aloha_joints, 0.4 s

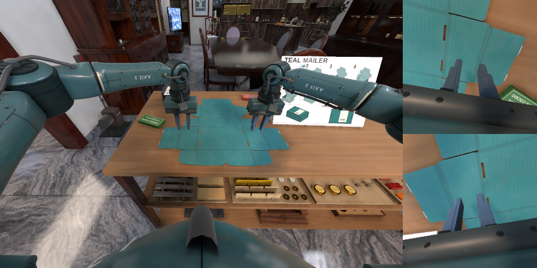R joints 94 40 -91 82 -87 92 -137, 535 -225 882, -1 0 -100, 1 100 0, 25. L joints 102 17 -103 73 -76 84 -127, 538 72 887, -1 0 -100, 1 100 0, 28. Torso joints 290. Base. Head 0 42. Camera 113 0 1225, 74 0 -67, 0 -100 0
[1.774, 0.299, -1.803, 1.272, -1.328, 1.471, -2.218, 0.26, 1.637, 0.690, -1.593, 1.426, -1.518, 1.610, -2.399, 0.22, 0.290, 0.000, 0.000, 0.000, 0.002, 0.731]

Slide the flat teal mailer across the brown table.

[1.759, 0.259, -1.800, 1.234, -1.337, 1.458, -2.215, 0.00, 1.627, 0.692, -1.597, 1.396, -1.533, 1.596, -2.434, 0.00, 0.290, 0.000, 0.000, 0.000, 0.003, 0.731]
